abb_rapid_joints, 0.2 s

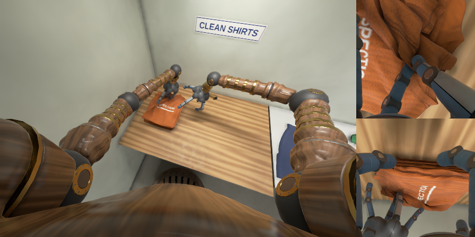R joints 40 74 -106 97 79 -57 -68, 690 -61 979, 8 34 -94, -61 76 23, 174, tips 0 -55 177, 60 0 179, 0 139 161, -137 0 162. L joints 14 55 -69 55 39 -95 -94, 802 153 901, -3 25 -97, 65 74 17, 0, tips 0 4 181, 123 0 175, 0 -15 182, -116 0 177. Torso joints 506. Base. Head 5 60. Camera 106 5 1733, 49 4 -87, 9 -100 0
T_ROB_R: MoveAbsJ [40.1,74.4,-105.6,96.8,78.6,-57.5,-68.4], vmax, fine, tool0;
T_ROB_R: g_MoveTo 174.2;
T_ROB_R: Set_thumb [0.0,-55.0,176.6];
T_ROB_R: Set_index [59.6,0.1,178.6];
T_ROB_R: Set_middle [-0.1,138.8,161.2];
T_ROB_R: Set_ring [-137.4,0.0,162.0];
T_ROB_L: MoveAbsJ [14.2,55.2,-68.8,54.8,39.3,-94.7,-94.3], vmax, fine, tool0;
T_ROB_L: g_MoveTo 0.0;
T_ROB_L: Set_thumb [0.0,4.5,181.2];
T_ROB_L: Set_index [122.7,-0.1,174.9];
T_ROB_L: Set_middle [-0.3,-15.0,181.8];
T_ROB_L: Set_ring [-115.6,-0.1,176.9];
Set_torso [506.2];
Set_base [0.0,0.0,0.0];
Set_head [4.9,60.0];

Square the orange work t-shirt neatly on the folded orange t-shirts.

T_ROB_R: g_MoveTo 174.5;
T_ROB_R: Set_thumb [0.0,-55.6,176.9];
T_ROB_R: Set_index [59.9,0.7,178.5];
T_ROB_R: Set_middle [-0.1,139.1,161.0];
T_ROB_R: Set_ring [-138.8,0.0,160.8];
T_ROB_L: MoveAbsJ [14.6,55.3,-68.6,55.4,39.4,-95.2,-94.2], vmax, fine, tool0;
T_ROB_L: Set_thumb [0.0,-25.5,162.8];
T_ROB_L: Set_index [128.7,0.0,170.6];
T_ROB_L: Set_middle [-0.3,26.3,151.7];
T_ROB_L: Set_ring [-115.9,-0.1,176.8];
